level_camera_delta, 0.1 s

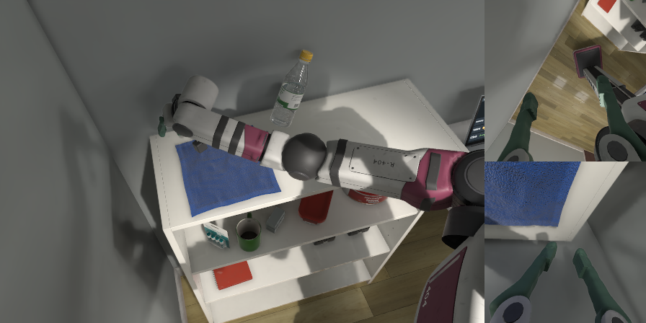R -208 669 606, -47 82 32, -86 -35 -37, 30. L -26 487 -78, 0 100 0, 43 0 90, 100. Camera 1802, -3 80 60, 100 4 0

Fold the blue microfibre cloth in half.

R500500482503484496500 L500500500
